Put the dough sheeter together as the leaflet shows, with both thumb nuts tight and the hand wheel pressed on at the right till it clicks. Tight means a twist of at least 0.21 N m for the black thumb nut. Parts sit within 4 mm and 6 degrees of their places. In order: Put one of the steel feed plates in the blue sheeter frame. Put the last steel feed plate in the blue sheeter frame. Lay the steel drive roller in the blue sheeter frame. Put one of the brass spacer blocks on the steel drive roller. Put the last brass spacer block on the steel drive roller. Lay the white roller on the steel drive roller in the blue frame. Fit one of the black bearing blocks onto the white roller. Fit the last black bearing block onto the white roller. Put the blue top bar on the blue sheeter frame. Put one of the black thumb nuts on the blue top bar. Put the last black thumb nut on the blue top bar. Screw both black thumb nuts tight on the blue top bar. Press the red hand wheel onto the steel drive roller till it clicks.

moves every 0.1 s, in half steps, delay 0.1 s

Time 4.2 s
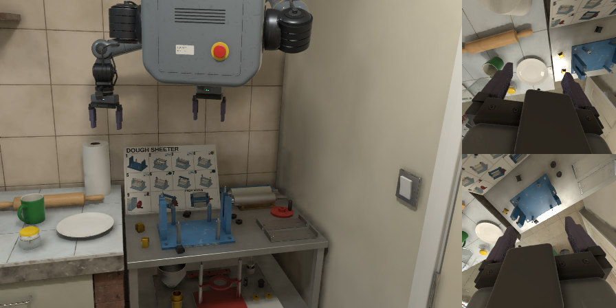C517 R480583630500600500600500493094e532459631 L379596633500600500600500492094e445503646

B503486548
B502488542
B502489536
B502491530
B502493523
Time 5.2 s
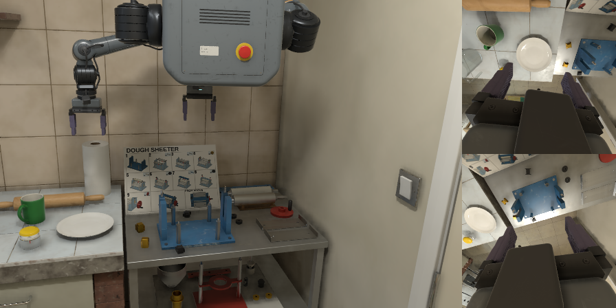C517 R472583629500600500599500513094e524459640 L373596612500600500599500513094e436503638

L497500500
L492502500500502503500
L476504500502506507500e493514499
L460504499503510511500e489526498
L443504499503512514500e486536498
L429506500505518518500e480546495
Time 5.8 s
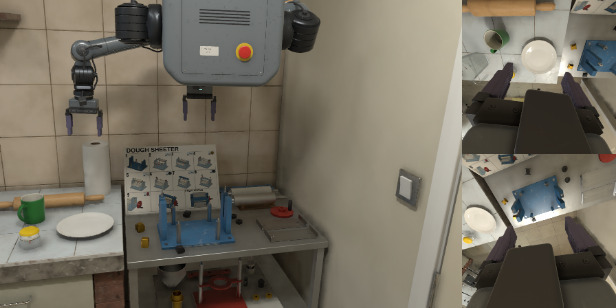C517 R472583629500600500599500513094e524459640 L367597612495600501599505509094e434506638

L416506499504524522500e476556491
L405502500502528527500e474562487
L398500498501534528500e470568483
L394496500500542530500e468578476
L394492503497548533500e468584467
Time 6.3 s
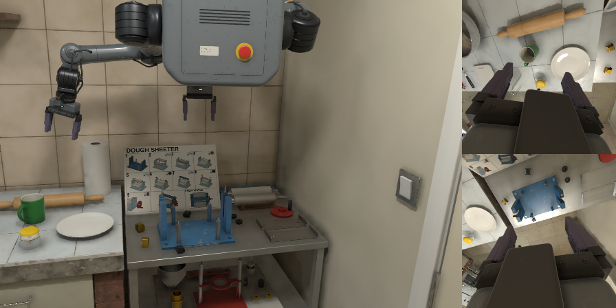C517 R472583629500600500599500513094e524459640 L344598612475597507596526485094e427522636

L397490508494552533500e469588460
L406490514491558530500e468590452
L419492517488564527500e467586445
L434498521485568525500e469584436
L450508525482570522500e470582429
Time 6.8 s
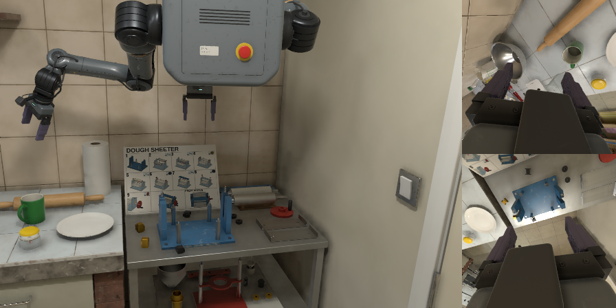C517 R472583629500600500599500513094e524459640 L316596615456587521560546434094e415549620

L467518524479572516500e472576425
L482530519476574511500e470568421
L495542512473574508500e473560418
L507556501470574503500e473554418
L517564488469572498500e471544419
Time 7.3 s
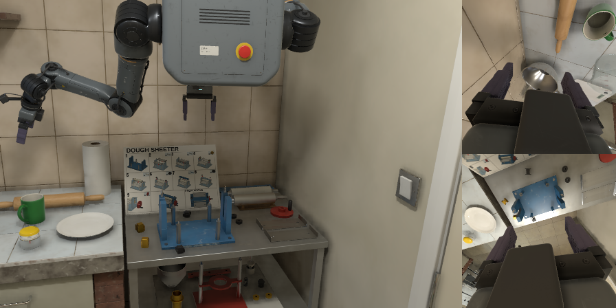C517 R472583629500600500599500513094e524459640 L309602620462588529503533406094e408564603

L520566475469568496500e474534422
L524566465469562493500e476526426
L527562459471554490500e479518434
L527556456475546488500e482514443
L525546458481538488500e485510451
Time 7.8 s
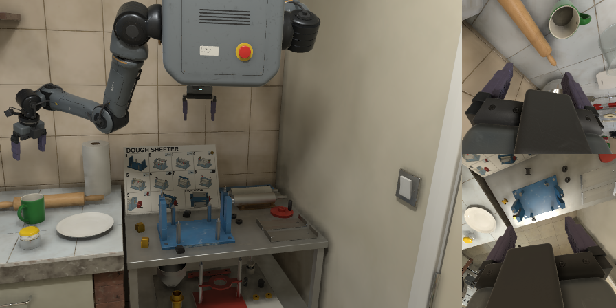C517 R472583629500600500599500513094e524459640 L316621612485597516444505418094e400574579

L521536462484530488500e486508460
L514528470487522491500e489504471
L509518478491514495500e494502483
L505508491
hold
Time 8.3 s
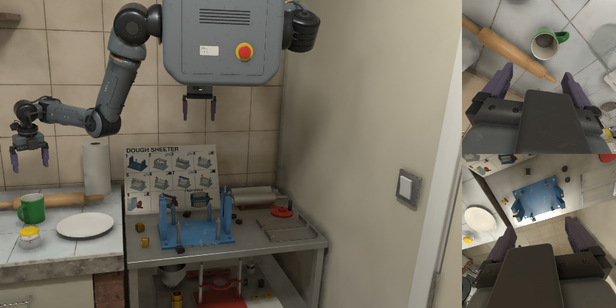C517 R472583629500600500599500513094e524459640 L320629604496600506427501432094e398575572

L500500500
hold
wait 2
R496500499500502500500
R491502498500506503500
R486504495499510507500
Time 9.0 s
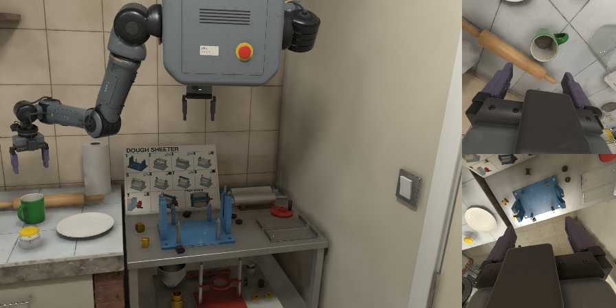C517 R471583629499600500599501511094e524460640 L320629604495600506427501432094e398575572

R481504491499516507500
R474504490498520509500e503522511
R467506489496524510500e506528517
R463506487496530513500e506530517
R458504483494534516500e505534515
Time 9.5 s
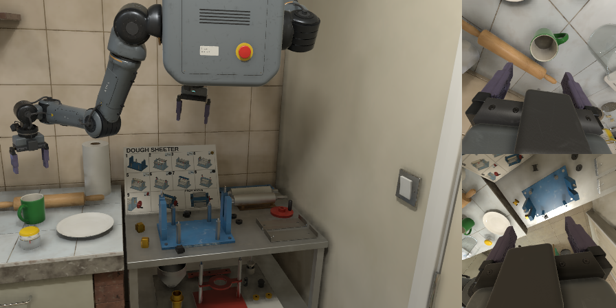C517 R464584626490599499599510490094e525466644 L320629604495600506427501432094e398575572

R453502483492538517500e508538518
R450502486489544517500e508542518
R447500487488548519500e512548519
R446498485485552519500e511552518
R443496488482558519500e509556517
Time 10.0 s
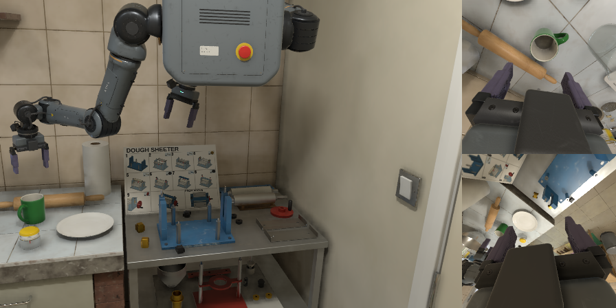C517 R450585622472596496582522448094e528478649 L320630604496600506427501432094e398575572

R442494492480562522500e511560515
R442492495477566522500e518568516
R445490501473570521500e513570512
R448490506467574521500e515568511
R452492513464578521500e519572506
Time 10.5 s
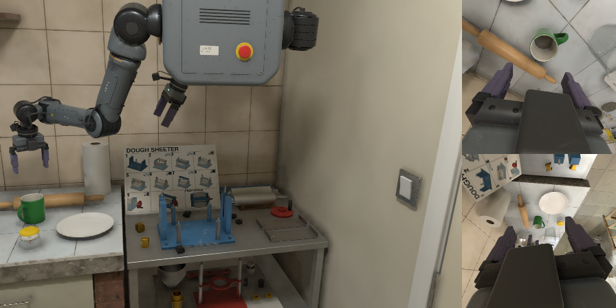C517 R435582622454589499535517408094e530492652 L320629604495600506427501432094e398575572

R457494520461582521500e520580502
R463494528458584521500e521580498
R472498534457586520500e524582495
R482504540455588519500e521580489
R489510547453590519500e521580484
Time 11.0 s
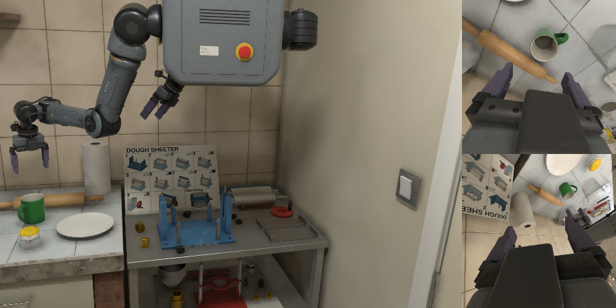C517 R425581630439579511451474417094e537518651 L320629604495600506427501432094e398575572

R502518554453590519500e527582479
R515526557453592519500e529580475
R526536560454594517500e529578472
R539546561455594516500e530574468
R553554560457592514500e531570463
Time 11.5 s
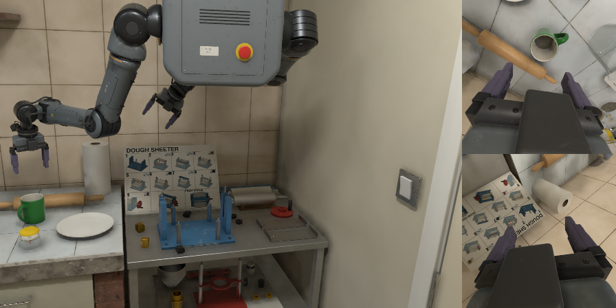C517 R430590646444577529419441501094e544540644 L320629603495600506427501432094e398575572

R567562557461592513500
R577568549464592510500
R588572543468592508500
R595576536472590507500e532554453
R603578527476586505500e532546453
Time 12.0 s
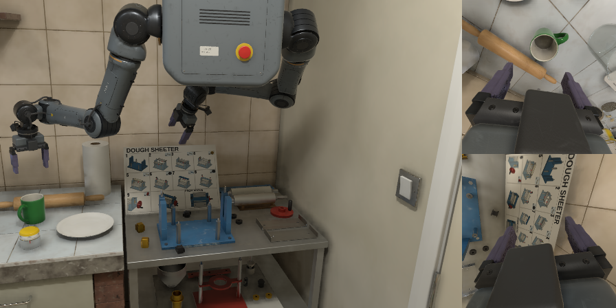C517 R453609659468585542463448577094e553557631 L320629603495600506427501432094e398575572

R607576517482582502500e531544452
R609576508486580501500e531542449
R609572500487576499500e528538449
R609566491491572498500e526532451
R606560486496566496500e526530454
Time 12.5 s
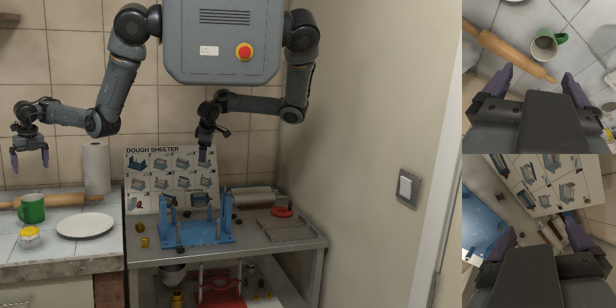C517 R483629660499591542528460587094e562568618 L320629604496600506427501432094e398575572

R603556483498562496500e525526455
R595550479500556494500e522522455
R591544475501550493500e521518457
R584540474504546493500e520516461
R577534476504540493500e517514467
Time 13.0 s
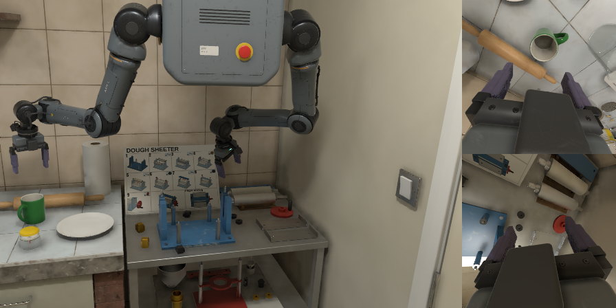C517 R507641655522590536564458565094e567573608 L320629604496600506427501432094e398575572

R568528476504534493500e514510470
R559522478504530493500e513508471
R549518480504524496500e510506477
R540514483504520496500e508506483
R531510487504516496500
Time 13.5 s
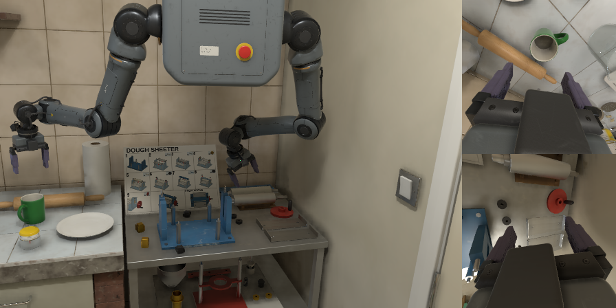C517 R525648648538587531578452540094e572576599 L320630604496600506427501432094e398575572

R521506489503510497500
R511504497
R504502498
hold
R499500499
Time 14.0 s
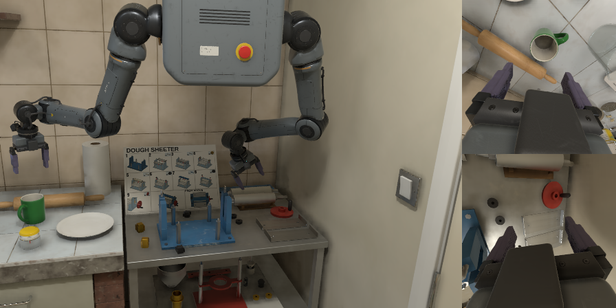C517 R528649647541586530579450536094e574576598 L320629604495600506427501432094e398575572

hold
hold
R501500499500504500491 L504500501500504500500
R507500493497516503500 L527500503500518500500
R516500485495528506500 L553500505499532499500
R527502476493540510500 L575502507499548499500
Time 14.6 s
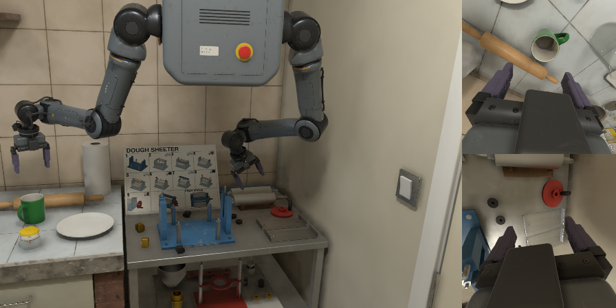C517 R528649647541587527581451532094e573577595 L322629604496600507423501436094e399576570

R530502473495548514500 L588500511499558499500
R534502472496552516500 L599502510497564500500
R534502472498554514500 L602502510497566500500
R534506469498556514500 L602500513497568497500
R533510470501556517500 L601500514499568499500
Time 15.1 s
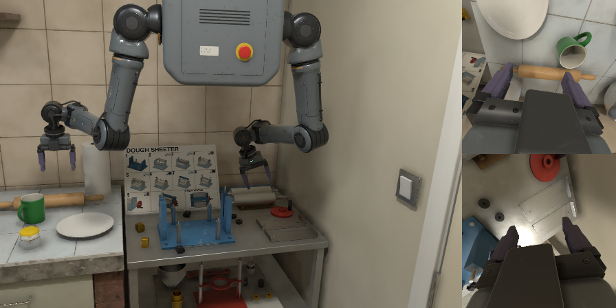C517 R537650638535593502593465489085e567582572 L350630607500600505400500492094e413582550

R536516470504556517500 L602500513499566499500
R540524469505558515500 L604502511497566500500
R540534466505558515500 L602502510497568500500
R544544467506556517500 L604504511499566501500
R548554466509554514500 L608508513499564501500
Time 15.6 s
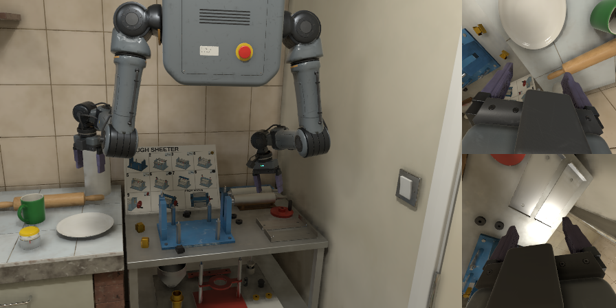C517 R548657629517598490577480440085e569581558 L378630610501600502416500554094e422581536

R551564465510552512500 L608514513499562501500
R550568467510548512500 L605520513500558500500
R547568470510544509500e539482476 L604524514500552500500
R541566473510540507500 L597526513500544500500
R539558476509534505500 L584528509500536500500
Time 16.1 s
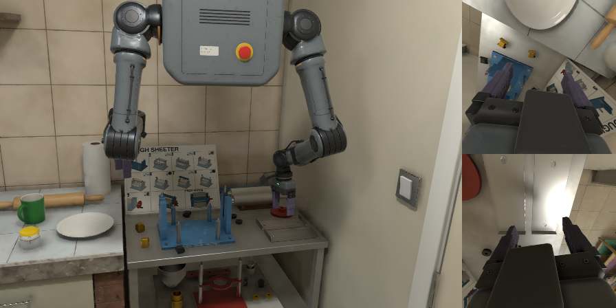C517 R561675620503600494542494410085e579576550 L408635613500600500457500590094e425579529

R530546479507526504500 L564524507500526500500
R522534485507520504500 L546518507500518500500
R511518494 L523510505
L507504501500502500500
hold
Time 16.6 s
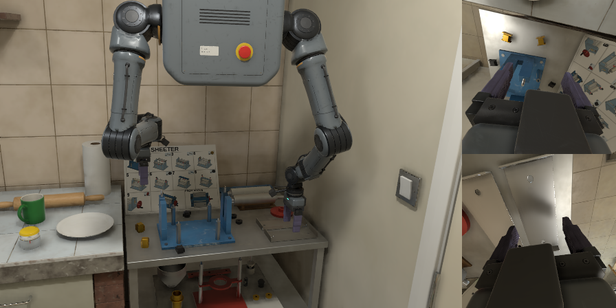C517 R567684616499600500525500403085e580576547 L421640614500600500474500597094e425579529

hold
R499516499501502499500
R500530500
R500536500
R501536499
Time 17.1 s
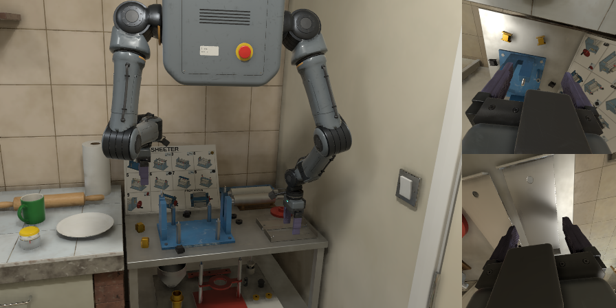C517 R567689617500600500524500403085e579576550 L421640614500600500474500597094e425579528

R499530499
R499522499
R500510500
hold
hold
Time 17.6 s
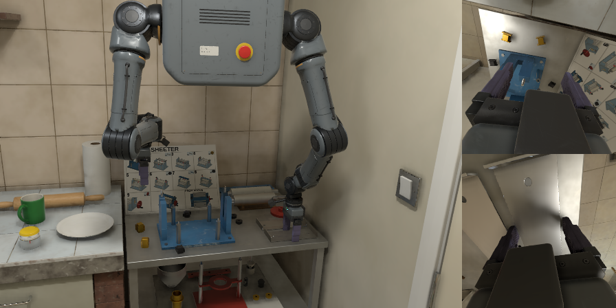C517 R567695616500600500524500403085e578577553 L421640614500600500474500597094e425579528

R500502500500500500460
R500500500500500500460
R500500500500500500460
hold
R500500500500500500460
R500500500500500500490
R500496500500500500490
R494474497500500500490
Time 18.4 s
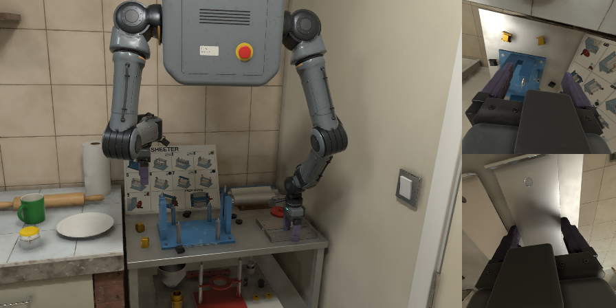C517 R567695616500600500524500403079e578577553 L421640615500600500474500597094e425579528

R487450493e511488467
R462442476e508484453
R438444461e498484446
R419446452e495482446
R416446452 L500500500
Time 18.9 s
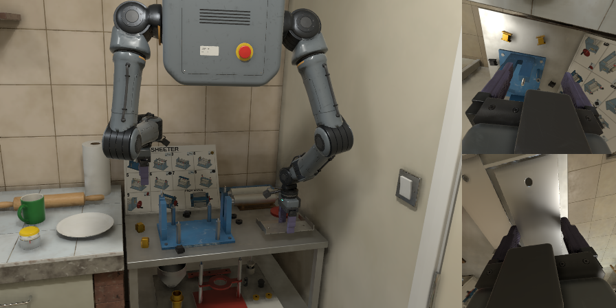C517 R557681610500600500524500403079e579573540 L421640614500600500474500597094e425579529

R419444452
R417444451
R415448451500498500500
R413450455e530494512
R409454457e530504533
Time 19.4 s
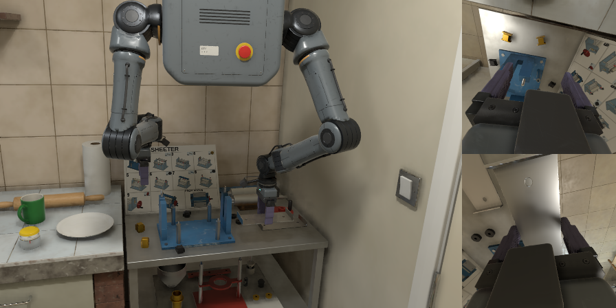C517 R533666597500600500525500403079e583569534 L421640614500600500474500597094e425579529

R405462459e519514550
R399472459e503524565
R398478463e485532573
R395486466e463536572
R391496470499498501500e440536562
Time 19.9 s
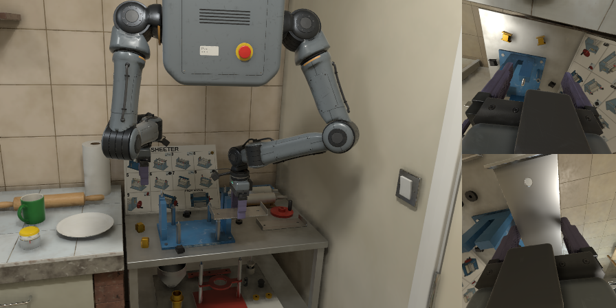C517 R509658587500600501524500403079e585574548 L421640615500600500474500597094e425579529

R392508485e420534543
R395516501e408528526
R413526523e411518513
R435534541
R462532544
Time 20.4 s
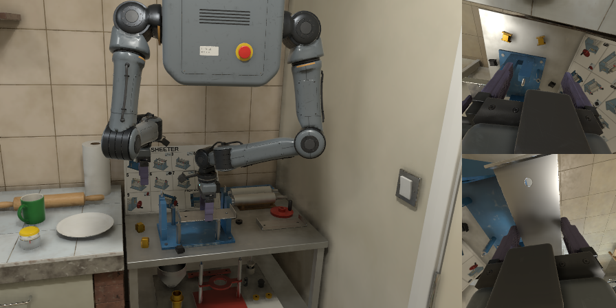C517 R480663587500600500525500403079e559583560 L421640614500600500474500597094e425579528

R480526536
R494514521
hold
hold
hold
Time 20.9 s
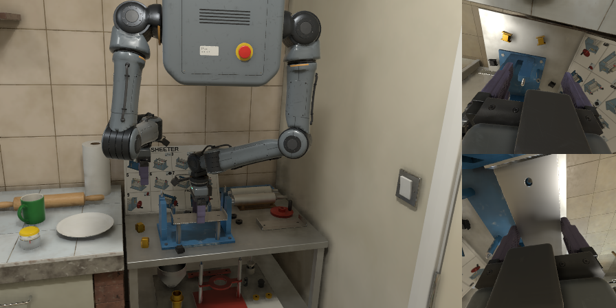C517 R476667594500600500525500403079e554583561 L421640614500600500474500597094e425579529

R500500500
R500504500
R500506500
R499508501
R500510500
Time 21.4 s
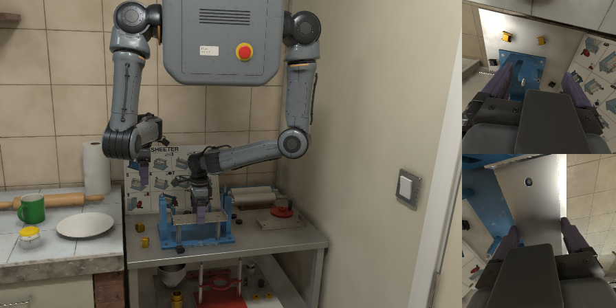C517 R476669594500600500525500403079e553583561 L421640615500600500474500597094e425579529

R500508500
R500508500
R500508500
R500510500
R500508500
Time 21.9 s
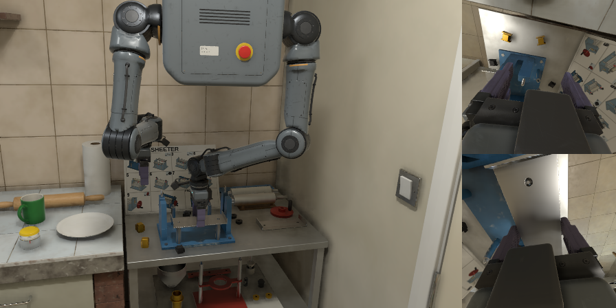C517 R476672594500600500525500403079e552583560 L421640615500600500474500597094e425579529

R500508500
hold
hold
R500502500499500501514
R500502500499500501509
hold
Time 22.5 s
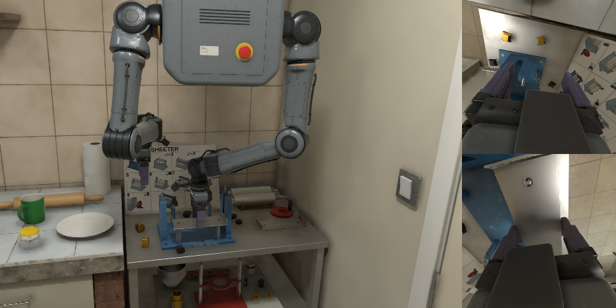C517 R476673594499600500525500403079e552583560 L421640615500600500474500597094e425579529

hold
R500496500
R500474500
R507450498
R530438497
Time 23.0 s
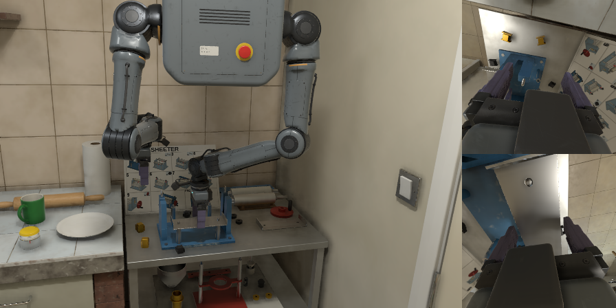C517 R476669594499600499525500403088e554583560 L421640615500600500474500597094e425579529

R556434495
R573432494
R580434495
R586442504
R593452515
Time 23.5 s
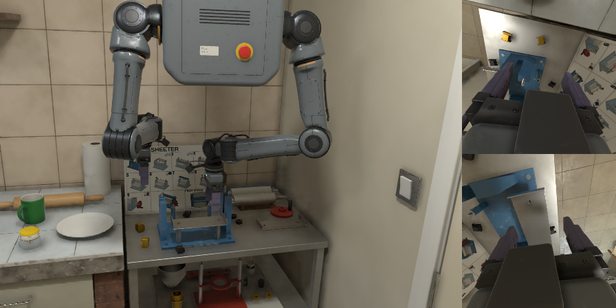C517 R493651593499600499525500403088e576579557 L421640615500600500474500597094e425579529

R596464526
R596476534
R595486544501500499500
R593494550
R593500553
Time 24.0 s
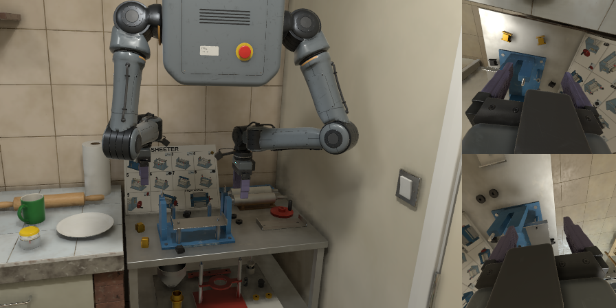C517 R519643601499600500525500403088e580571536 L421640614500600500474500597094e425579529

R594506554
R591516557
R584530559
R575546561500500497500
R565558560
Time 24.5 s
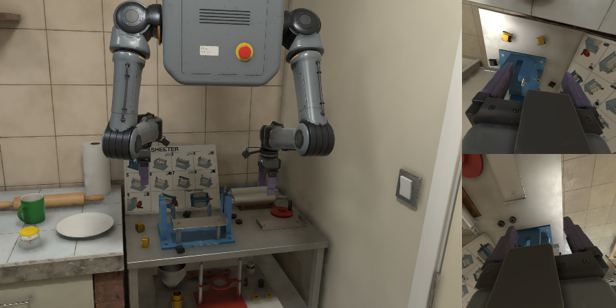C517 R543648616499600499525500403088e555574531 L421640614500600500474500597094e425579528

R552570559e474528560
R540580556
R533584555
R526584551503500500500
R523578546
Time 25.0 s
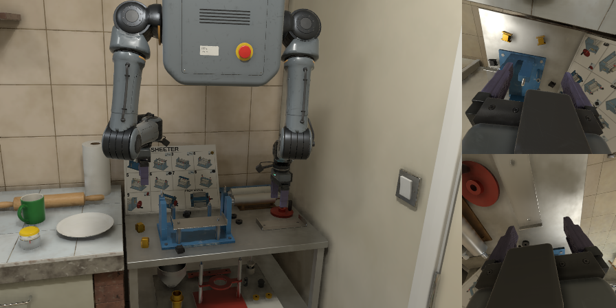C517 R555669632500600499526499403088e551581550 L421640615500600500474500597094e425579528

R521568539
R518552533
R514538524
R506520511
hold
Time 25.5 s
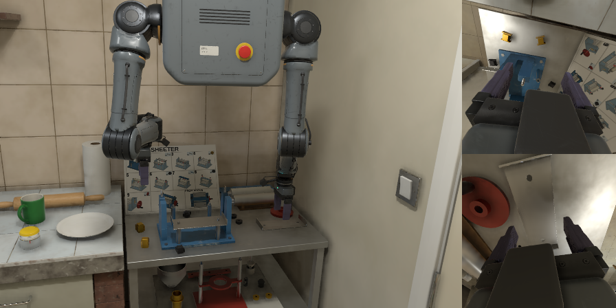C517 R560684641500600500526500403088e552583563 L421640615500600500474500597094e425579528

hold
R500500500
R500502500500500500496
R500516500
R500530500
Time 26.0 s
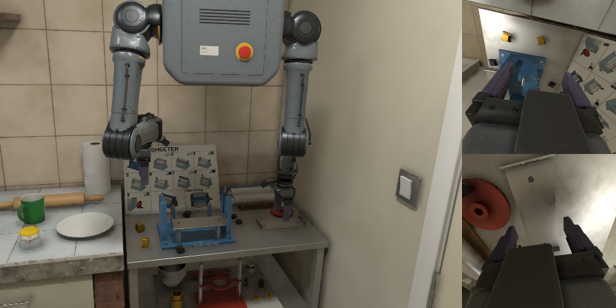C517 R560685641500600500526500403088e552583564 L421640615500600500474500597094e425579529

R501536501500500500506
R500536500
R500530500
R501522499
R501510501
